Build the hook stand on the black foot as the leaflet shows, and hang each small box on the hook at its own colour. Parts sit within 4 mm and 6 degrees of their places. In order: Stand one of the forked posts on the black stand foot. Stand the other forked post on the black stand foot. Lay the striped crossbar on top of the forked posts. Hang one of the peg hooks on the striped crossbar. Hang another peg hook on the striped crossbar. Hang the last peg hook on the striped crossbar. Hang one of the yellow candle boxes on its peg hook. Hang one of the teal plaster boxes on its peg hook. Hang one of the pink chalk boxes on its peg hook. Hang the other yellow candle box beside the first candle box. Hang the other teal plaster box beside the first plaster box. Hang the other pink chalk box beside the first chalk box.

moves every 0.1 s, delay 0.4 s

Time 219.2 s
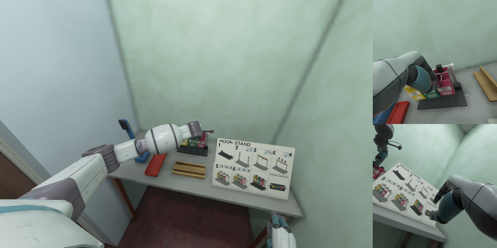C532 R590654308534550579520414546015t521533653i523583654m508554593e560649137 L522643431515596523506523403000t521451653i525433655m509444579e411602341 E523532

hold
L499501500500501499500t502492497i501507497
L499501501499501499500t501497499i501502499
L499500501499501500500t500501500i500499500
L500499500
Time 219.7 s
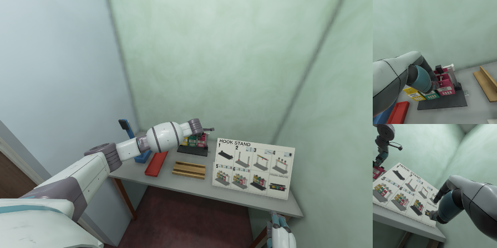C532 R590654308534550579520414546015t521533653i523583654m508554593e560649137 L523643432514597521505520402000t521451653i525433655m509444579e413602343 E523532

Lt500501500
L500499499t500501500i500499500
L500495500t500503500i499497500
L500491500t500506500i499494500m500501504
L500488500t500504500i499495500m500500505
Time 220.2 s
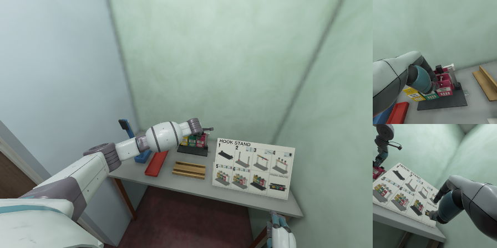C532 R590654308534550579520414546015t521533653i523583654m508554593e560649137 L523643433515597520504519402000t521452653i525432655m509444579e413601342 E523532

L500487500i500497500m500503506
L500488500t501500500m500501507e499493503
L500491500m500499505e499493503
L500494500m500499505
L500498500
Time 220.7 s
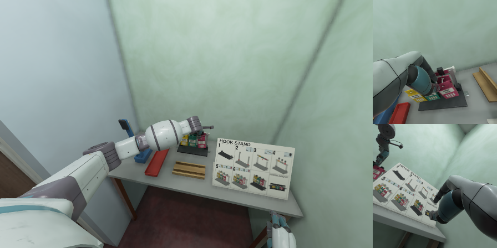C532 R590654308534550579520414546015t521533653i523583654m508554593e560649137 L523639432515597520504519402002t521458653i524427655m509445583e413600343 E523532

Lm500500504
hold
hold
hold
hold
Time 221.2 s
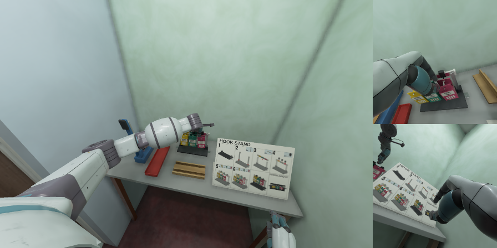C532 R590654308534550579520414546015t521533653i523583654m508554593e560649137 L523636433515597520504519402001t521458653i524426655m509446591e412598344 E523532

hold
hold
L500500500500499500500
L500500499499497499500t500503500i499497500
L501500499499493499500t500504500i499496500
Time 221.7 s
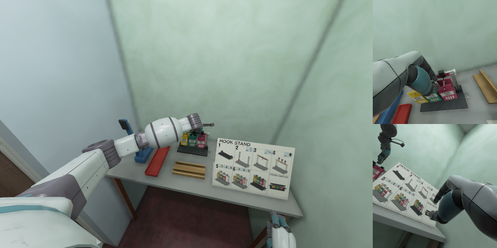C532 R590654308534550579520414546015t521533653i523583654m508554593e560649137 L523636433515597520504519402001t521458653i524426655m509445593e412598344 E523532

L502499498498488499500
L502499497497485499500
L502499497497482499500
L502500496496481498500
L502499496496481498500e525503505
L501499497496480499500e525501505
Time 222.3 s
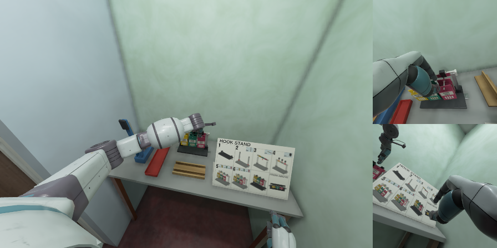C532 R590654308534550579520414546015t521533653i523583654m508554593e560649137 L523636432514597519514517403006t521461653i523423655m509445593e416599344 E523532

L502499497497480499500
L503500497497481499500
L502501497497481498500
L502501498497480498500
L502502498497480498500
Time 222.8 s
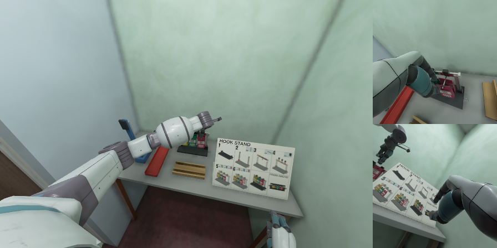C532 R590654308534550579520414546015t521533653i523583654m508554593e560649137 L523635430512598517547510412007t521461653i523422655m509445593e427602346 E523532

L503503499498481497500
L503504499499481497500e523502500
L503504499498481497500e523500501
L503503499498481497500e516486508
L503504499498481497500e507468516
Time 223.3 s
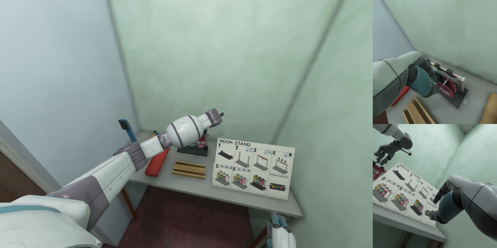C532 R590654308534550579520414546015t521533653i523583654m508554593e560649137 L525636428511598516575503434007t521461653i523422655m509445593e441605347 E523532

L502503499499482497500e503460518
L501504499498483497500e505467514
L500503499498488498500e506479509
L501501499498492499500e504488505
L501499500499496499500
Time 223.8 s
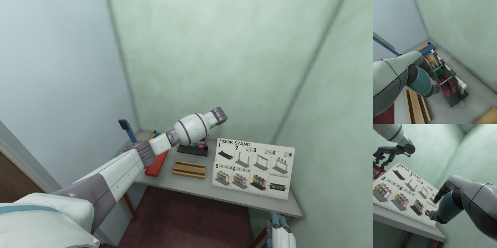C532 R590654308534550579520414546015t521533653i523583654m508554593e560649137 L526638428511598518593496464007t521461653i523422655m509445593e450600350 E523532

hold
hold
hold
hold
hold
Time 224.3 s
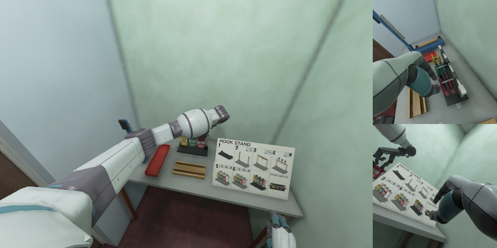C532 R590654308534550579520414546015t521533653i523583654m508554593e560649137 L527639428511598519598492484007t521461653i523422655m509445593e452590354 E523532

L500507501
L499512502
L500511506501500501500
L501505509
L502501508
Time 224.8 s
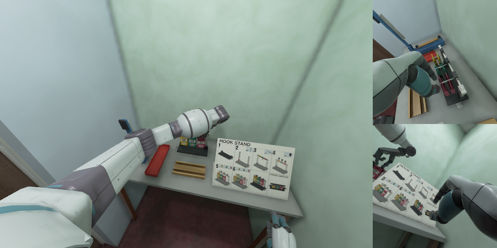C532 R590654308534550579520414546015t521533653i523583654m508554593e560649137 L527639428511598519598492484007t521461653i523422655m509445593e452590354 E523532

L502501506
L501500505
L500500504
hold
L500499500
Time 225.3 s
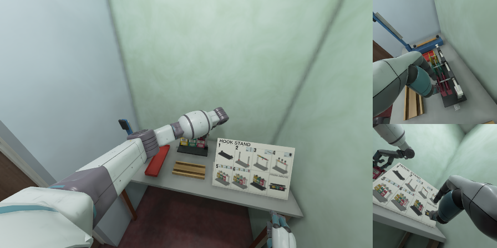C532 R590654308534550579520414546015t521533653i523583654m508554593e560649137 L527643431510598519598493484007t521461653i523422655m509445593e454590353 E523532

L499493495
L495487490
L481488493e477496502
L467494500e467496501
L460500505e465499499
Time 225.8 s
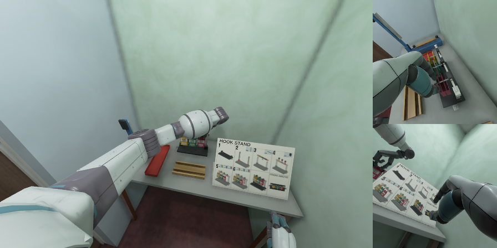C532 R590654308534550579520414546015t521533653i523583654m508554593e560649137 L527643432510598520598493484007t521461653i523422655m509445593e455590354 E523532

L464506506e470502497
L479511507
L495512508
L503507508
L503502508
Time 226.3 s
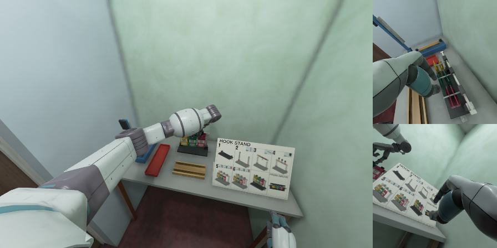C532 R590654308534550580520414546015t521533653i523583654m508554593e561649137 L514639431510597520598493484007t521462653i523422655m509445593e443589354 E523532

L501499507
L500500505
hold
L501499500
L499493495
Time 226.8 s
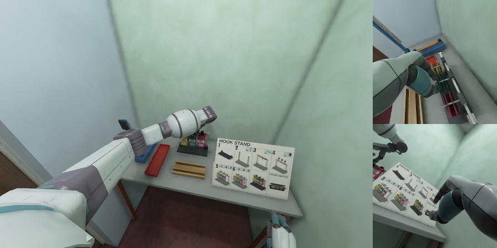C532 R590654308534550579520414546015t521533653i523583654m508554593e560649137 L511643435510598519598493484007t521462653i523422655m509445593e440590353 E523532

L495488490
L481488493
L466494499e469496498
L461500504e467496497
L465505506e472499496
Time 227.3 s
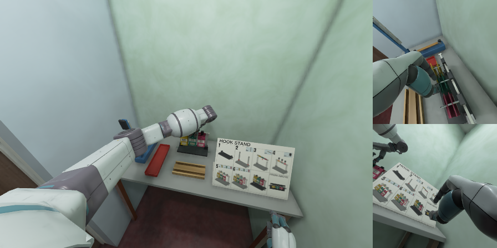C532 R590654308534550579520414546015t521533653i523583654m508554593e560649137 L510641434510598520598493484007t521462653i523422655m509445593e441590354 E523532

L480510507e486501497
L495512508
L503507508
L503503508
L502500507
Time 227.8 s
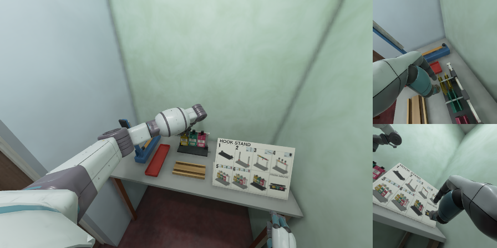C532 R590654308534550580520414546015t521533653i523583654m508554593e561649137 L494640435510598520598493484007t521462653i523422655m509445593e427588352 E523532

L500500505
hold
L500499500
L500495496
L498491492
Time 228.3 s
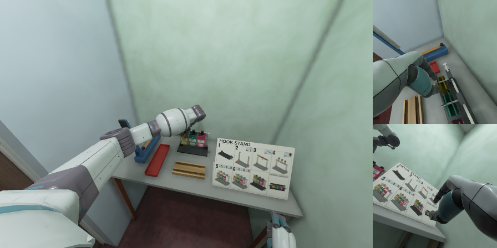C532 R590654308534550579520414546015t521533653i523583654m508554593e560649137 L495643439510598519598493484007t521462653i523422655m509445593e428589352 E523532

L498490492
L499491494
L500495496
L500498499
L500500500
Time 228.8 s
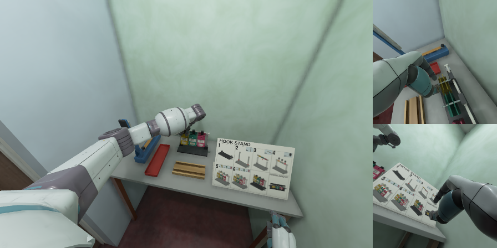C532 R590654308534550580520414546015t521533653i523583654m508554593e560649137 L494640437510597520598493484007t521462653i523422655m509445593e427588352 E523532

hold
hold
hold
L499493495
L497484490500501500500t500504500i500496500
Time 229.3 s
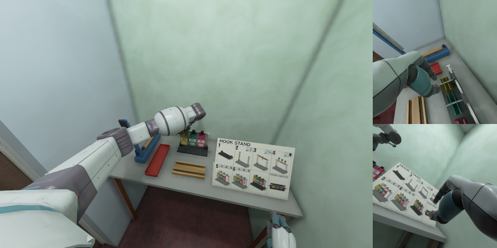C532 R590654308534550579520414546015t521533653i523583654m508554593e560649137 L494638436510598520598493484007t521462653i523422655m509445593e426588352 E523532

L494474482500505500500t500507500i499493500
L492469476500509500500t500510500i499490500e470480498
L491468474500514500500t500511500i498489500e462467499
L490469474499517500500t500511500i498489500e459462497
L489473473498518500500t500511500i499490500e460471493
L489471474499519500500e463478489
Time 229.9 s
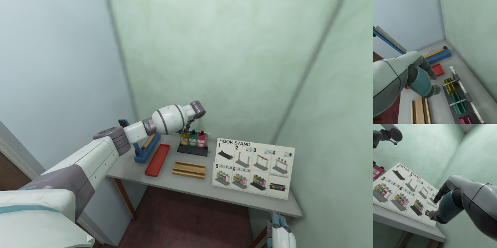C532 R590654308534550580520414546015t521533653i523583654m508554593e560649137 L493632431511597520598493481012t521465653i523419655m509445593e421586351 E523532

L490471474499519500500e465483487
L490470474499518499500e466484487
L490473475499518500500e469486487
L491475478499516500500e473487487
L494480484499512500500
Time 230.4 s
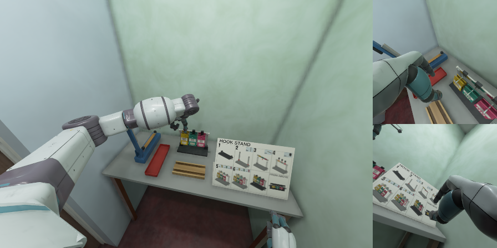C532 R590654308534550580520414546015t521533653i523583654m508554593e560649137 L489617419515597516590493456035t521480654i521404655m509445593e401571349 E523532

L496489490499507499500
L499496496499504499500
L499497499
hold
hold
